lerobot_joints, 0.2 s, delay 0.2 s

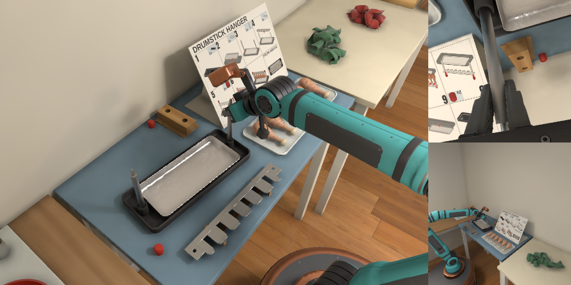R joints 3 -24 121 0 36 0, 576 -24 160, 72 -4 -69, 5 100 0, 15. Camera 55 539 838, 49 -47 -73, -69 -72 0
{"j1.pos": 2.7, "j2.pos": -23.6, "j3.pos": 121.2, "j4.pos": -0.3, "j5.pos": 35.7, "j6.pos": 0.1, "grip.pos": 14}

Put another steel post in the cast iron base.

{"j1.pos": 2.7, "j2.pos": -23.6, "j3.pos": 121.9, "j4.pos": -0.2, "j5.pos": 35.2, "j6.pos": 0.1, "grip.pos": 0}
